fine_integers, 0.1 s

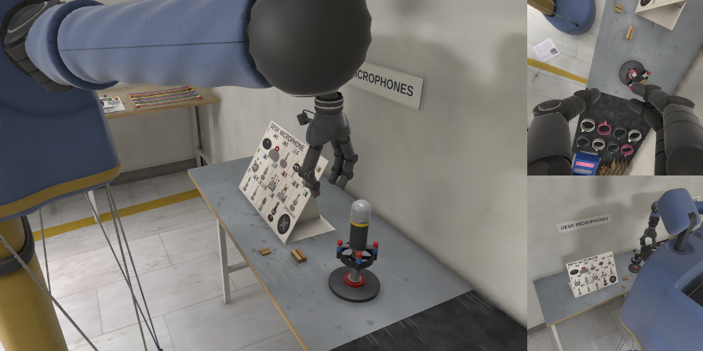R 534 -485 346, 3 0 -100, 100 8 3, 49, tips 0 -37 176, 15 35 178, -15 35 178. Base. Camera -55 -1106 797, 50 74 -45, 82 -57 -3
53410,-48455,34595,21136,22973,337,4907,0,-3661,17631,1517,3519,17793,-1517,3471,17752,0,0,0

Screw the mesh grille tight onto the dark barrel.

52298,-48300,34628,21185,23023,292,4933,0,-3633,17630,1517,3516,17791,-1517,3486,17750,-9,2,-4
